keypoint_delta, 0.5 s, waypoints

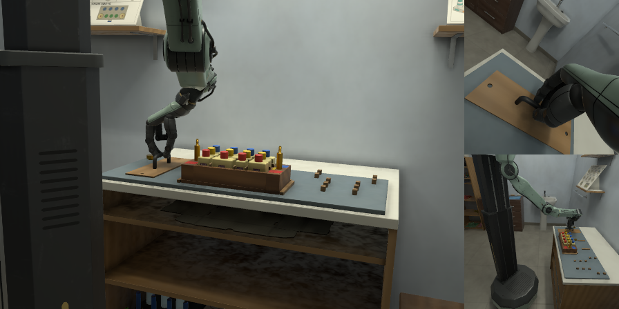R -209 267 1382, 0 100 0, -94 0 34, 10, tips 20 41 149, 31 70 150, 8 70 150, -13 49 80. Base. Camera 327, 1 19 98, 100 -3 0

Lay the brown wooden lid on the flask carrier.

R500490500491501504509501497t501516494i499492498m499494497r500500495
